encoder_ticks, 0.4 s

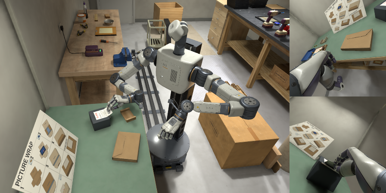R joints 42 33 -70 122 -43 -101 77, 559 -162 975, 75 -33 -58, 53 -23 82, 0, tips 15 42 123, 24 53 125, 6 53 125, -10 41 57, -21 41 52. L joints 101 72 -103 131 52 -59 61, 501 247 980, 13 -2 -99, -98 16 -13, 31, tips 16 -16 107, 16 -79 108, 6 -44 74, -10 -41 66, -21 -39 60. Torso joints 665. Camera 1162 614 1900, -60 -48 -64, -65 76 4
2523,2419,1250,3440,1559,894,2929,0,15,42,123,24,53,125,6,53,125,-10,41,57,-21,41,52,3195,2871,873,3538,2644,1375,2744,31,16,-16,107,16,-79,108,6,-44,74,-10,-41,66,-21,-39,60,665

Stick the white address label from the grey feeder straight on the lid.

2567,2419,1314,3454,1623,909,2869,0,17,57,118,22,45,122,6,46,121,-10,43,56,-21,41,52,3195,2871,874,3537,2644,1375,2744,31,16,-15,106,16,-78,108,6,-44,74,-10,-41,66,-21,-39,60,665
